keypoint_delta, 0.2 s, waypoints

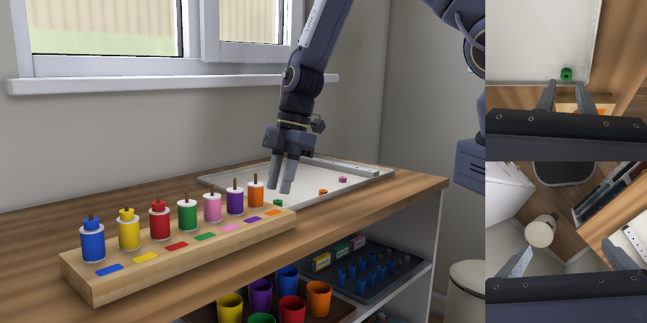R 602 -2 954, 0 100 0, -100 0 -8, 110. L 75 240 791, -21 97 -15, 59 0 -81, 31. Base. Camera 289, 0 23 97, 100 0 0

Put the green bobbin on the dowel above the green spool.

R500500500501500500501500500 L500505499499501501499501501 B500500500
